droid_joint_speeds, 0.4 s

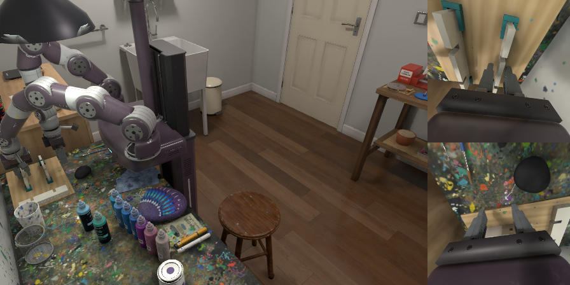R joints -4 37 0 143 62 0 -62, 314 -172 64, 0 1 -100, -6 100 1, 55. L joints -38 62 4 71 18 34 -64, 471 -177 42, 3 -25 -97, 100 6 1, 25. Torso joints 652. Base. Camera 323 1054 829, -46 -69 -56, -83 55 0

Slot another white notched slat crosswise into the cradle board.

[0.00, 0.00, -0.01, 0.00, 0.00, 0.00, 0.00, 0.42, 0.08, -0.34, 0.02, 0.25, 0.00, 0.09, 0.02, 0.73, -0.001, 0.000, 0.000, 0.000]
